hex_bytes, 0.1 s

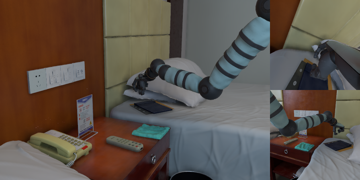R 19 347 1421, -15 97 19, -46 -24 85, 9, tips 15 29 109, 22 64 110, 5 43 74, -11 40 66, -27 37 59. Base. Camera 1007, 0 22 97, 100 0 0

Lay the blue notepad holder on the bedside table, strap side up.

8038037FC800800800F637FE8138027FE7EE801800800800800800800800800800800800800
